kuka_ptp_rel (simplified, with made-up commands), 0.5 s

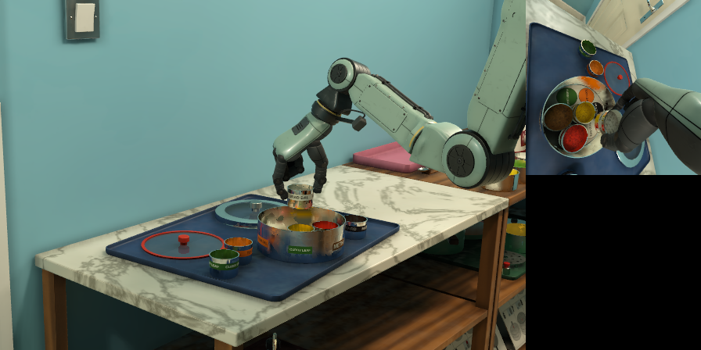R joints 6 12 102 18 -89 -63, 604 -2 125, 11 -28 -95, 57 81 -17, 33, tips 19 20 149, 19 92 150, 8 54 76, -14 52 67. Torso joints 762. Base. Camera -486 1218 566, 68 -69 -24, -71 -71 3

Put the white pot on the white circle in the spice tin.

PTP_REL {A1 1.75, A2 1.33, A3 -2.64, A4 0.93, A5 0.46, A6 -2.46}
GRIP(17.9)
SET_thumb({thumb_x 0.7, thumb_y 2.8, thumb_z -0.9})
SET_index({index_x 0.0, index_y -2.8, index_z -0.7})
